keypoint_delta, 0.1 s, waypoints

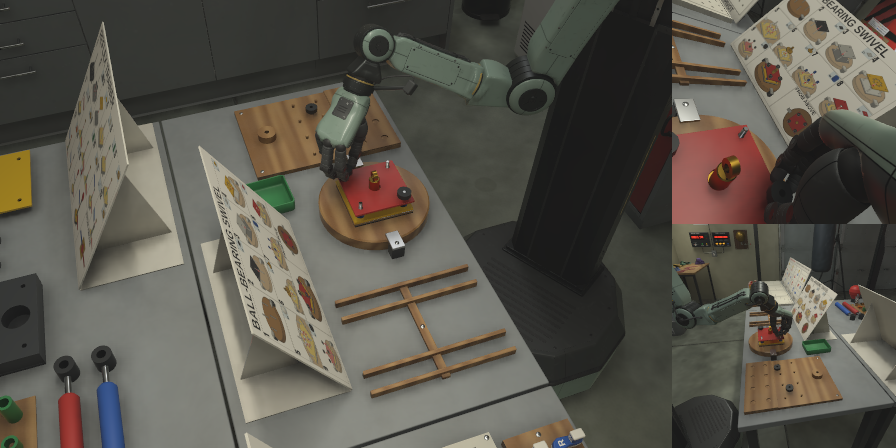R 4 987 1030, 0 100 0, -60 0 -80, 21, tips 20 35 148, 31 75 150, 8 76 150, -13 52 67. Base. Camera 1071, -1 75 66, 100 2 0

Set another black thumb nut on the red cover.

R500504500491500488509500512t501511497i499495499m500494498r500499500 B500500500
